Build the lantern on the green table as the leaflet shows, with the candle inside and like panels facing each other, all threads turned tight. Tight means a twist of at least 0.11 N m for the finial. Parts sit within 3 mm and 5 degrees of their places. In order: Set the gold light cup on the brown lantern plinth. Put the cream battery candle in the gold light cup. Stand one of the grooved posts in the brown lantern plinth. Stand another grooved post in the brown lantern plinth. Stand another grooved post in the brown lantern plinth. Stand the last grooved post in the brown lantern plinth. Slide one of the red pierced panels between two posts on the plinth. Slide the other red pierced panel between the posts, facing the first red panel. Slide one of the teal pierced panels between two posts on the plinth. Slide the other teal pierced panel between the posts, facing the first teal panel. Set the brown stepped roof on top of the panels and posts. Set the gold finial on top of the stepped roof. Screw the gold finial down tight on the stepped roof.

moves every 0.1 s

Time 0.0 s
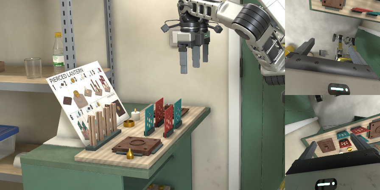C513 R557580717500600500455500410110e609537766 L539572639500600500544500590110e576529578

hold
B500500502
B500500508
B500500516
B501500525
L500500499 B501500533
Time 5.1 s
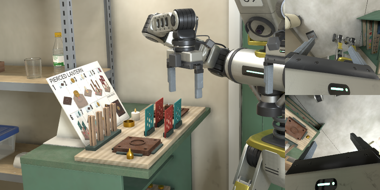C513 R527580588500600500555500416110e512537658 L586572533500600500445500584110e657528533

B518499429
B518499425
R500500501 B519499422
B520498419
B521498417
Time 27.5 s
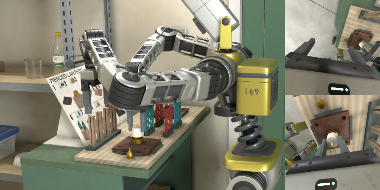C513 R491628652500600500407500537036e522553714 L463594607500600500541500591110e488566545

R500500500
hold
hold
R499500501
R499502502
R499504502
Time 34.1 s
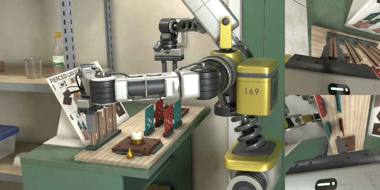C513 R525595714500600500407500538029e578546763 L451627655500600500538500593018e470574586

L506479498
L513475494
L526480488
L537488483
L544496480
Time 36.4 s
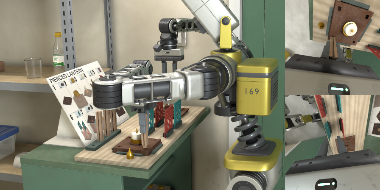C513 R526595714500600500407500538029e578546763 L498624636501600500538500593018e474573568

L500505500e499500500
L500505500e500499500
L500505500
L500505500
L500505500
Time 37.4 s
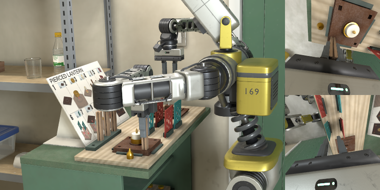C513 R526595714500600500407500538029e578546763 L498628636500600500538500593032e474574568

hold
hold
L500499500
L500492500
L500483500
L500469500
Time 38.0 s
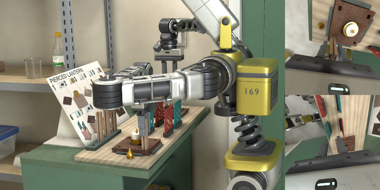C513 R526595714500600500407500538029e578546763 L498624636500600500538500593034e474572568

L499457500
L497454502
L493458507
L481470517
L468483527e496492520
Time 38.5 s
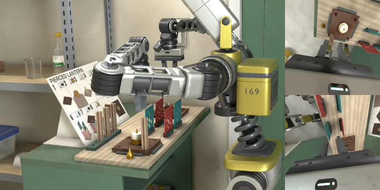C513 R526595714500600500407500538029e578546763 L494603639500600500538500593034e474563571

L460495534e495496525
L458501536500500501503
L458504537
L458505537
L458506536
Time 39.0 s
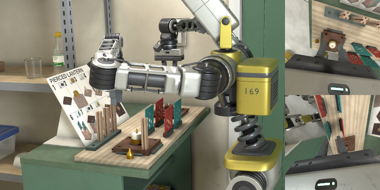C513 R526595714500600500407500538029e578546763 L472603657501600500538500593037e471562587

L459506535
L467509528
L477513520
L488515510
L496513503e500503501
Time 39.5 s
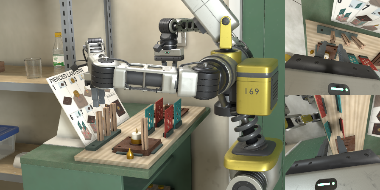C513 R525595714500600500407500538029e578546763 L457608669500600500538500593037e471565600

L499508500
L500502500500499500500
hold
hold
L500507500
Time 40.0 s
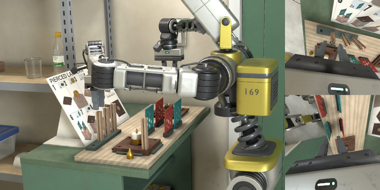C513 R526595714500600500407500538029e578546763 L456610669500600500537500593037e471565599

L500515500
L499525500
L500532500
L500533500
L500528500
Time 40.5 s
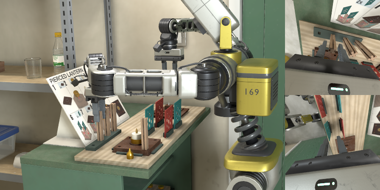C513 R526595714500600500407500538029e578546763 L456623669500600500537500593037e470572599

L500520500
L500513499
L500506500
L500502500
hold
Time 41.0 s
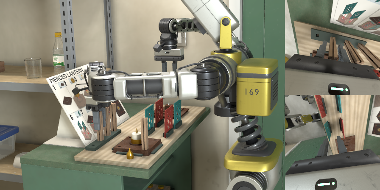C513 R526595714500600500407500538029e578546763 L456629669500600500537500593037e470575599

L500500500500500500463
hold
hold
hold
hold
hold
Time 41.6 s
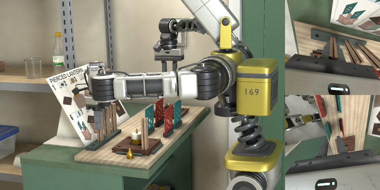C513 R526595714500600500407500538029e578546763 L456629669500600500537500593018e470575599

L500493500
L500487499e499491498
L503482495e499489495
L508480489e499490489
L516485478e499493475
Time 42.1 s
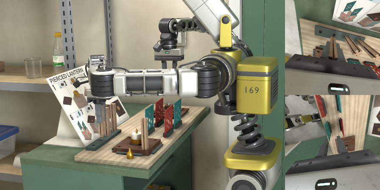C513 R525595714500600500407500538029e578545763 L459621666500600500537500593018e470571596

L524493467e499498465
L528498461e502500460
Re502500499 L528500461e502499461
L524503467
L518502476500501499500
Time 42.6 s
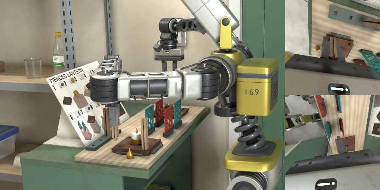C513 R526595714500600500407500538029e579545763 L473621648500600500537500593018e472570577

L511507485
L505509493
hold
L500502500
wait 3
L500501500
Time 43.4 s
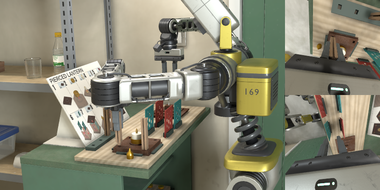C513 R526595714500600500407500538029e579545763 L475623645500600500538500593018e473572573

L499502500
L499504500
L500505500
L500505500
L500505500
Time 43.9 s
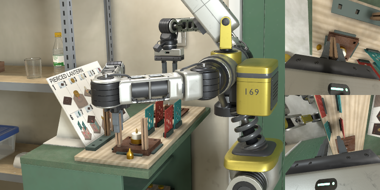C513 R526595714500600500407500538029e579545763 L475625645501600500538500593018e473573573

L500505500
L500505500
L500505500
L500504500
hold
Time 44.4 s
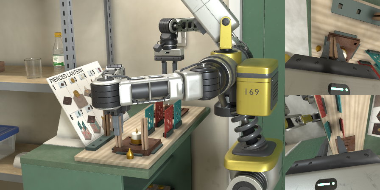C513 R526595714500600500407500538029e579545763 L475628646500600500538500593018e473574573

hold
L500501500500500500516
hold
hold
hold
L500496500
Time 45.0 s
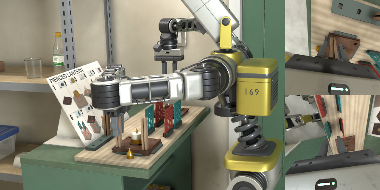C513 R526595714500600500407500538029e579545763 L475628646500600500538500593034e473574573

L500489500
L500476500
L500462500
L500454501
L499453503e500477507
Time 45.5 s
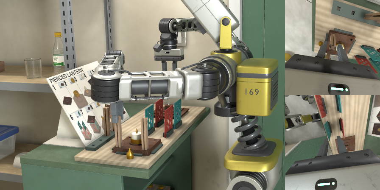C513 R526595714500600500407500538029e579545763 L475616645500600500538500593034e473568574

L496461513e499478516
L492474528
L488488541
L485499550
L484507552500500501503
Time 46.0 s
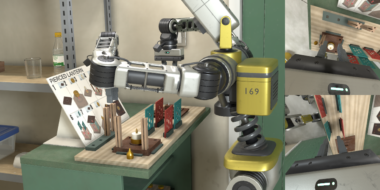C513 R526595714500600500407500538029e578545763 L469601662501600500538500593034e471561591

L484510552
L486512547
L489513537
L493513523
L497514510
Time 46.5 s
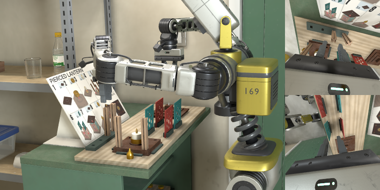C513 R526595714500600500407500538029e578545763 L462607683500600499538500593037e473563612

L499511502
L499505500
hold
hold
hold
L500507500
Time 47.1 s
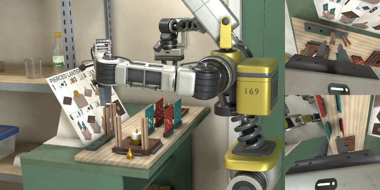C513 R526595714500600500407500538029e579545763 L462610683500600500538500593037e473565613

L500515500e499505498
L500526500e499508498
L500532499
L500532499
L499527500
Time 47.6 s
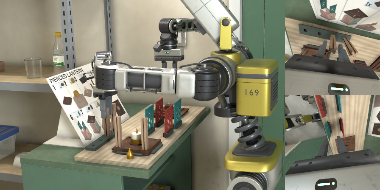C513 R526595714500600500407500538029e579546762 L462623683500600500538500593037e472570612

L500520501
L500513500
L500506500
hold
hold
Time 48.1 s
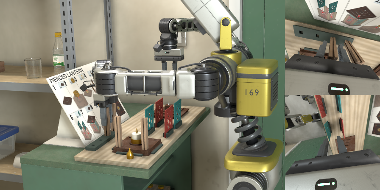C513 R526595714500600500407500538029e579546762 L462629683500600500538500593037e472574612

L500500500500500500463
hold
hold
hold
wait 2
L500494500
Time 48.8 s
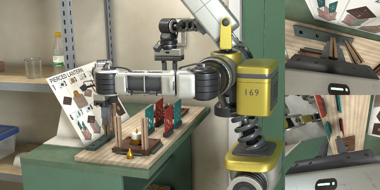C513 R526595714500600500407500538029e579546762 L462629683500600500538500593018e472574612

L501487500
L505479497
L512475493
L524479486
L536489479e496491481
